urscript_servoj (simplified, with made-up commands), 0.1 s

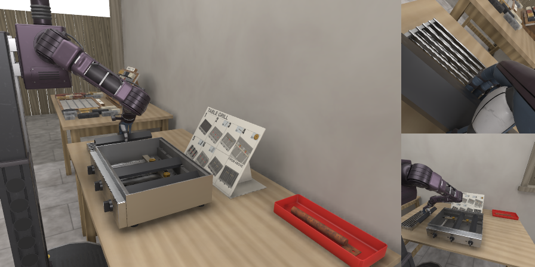R joints 53 25 -97 102 58 -40 -9, 345 73 85, 0 -1 -100, 1 100 -1, 53, tips 13 6 105, 18 71 105, 3 71 105, -11 71 102, -23 66 92. Torso joints 810. Base. Camera 2 -1234 537, 49 82 -31, 86 -51 3
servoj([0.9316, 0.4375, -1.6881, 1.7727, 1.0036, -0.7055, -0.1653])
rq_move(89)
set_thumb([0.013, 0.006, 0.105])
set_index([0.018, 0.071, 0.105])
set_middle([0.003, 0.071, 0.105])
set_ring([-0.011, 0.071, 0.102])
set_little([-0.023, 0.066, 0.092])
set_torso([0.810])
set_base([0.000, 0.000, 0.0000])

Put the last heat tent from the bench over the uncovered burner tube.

servoj([1.0079, 0.5145, -1.6477, 1.9352, 1.0467, -0.7947, -0.1106])
rq_move(136)
set_thumb([0.013, 0.030, 0.102])
set_index([0.017, 0.058, 0.104])
set_middle([0.004, 0.062, 0.104])
set_ring([-0.010, 0.069, 0.102])
set_base([0.000, 0.000, -0.0001])
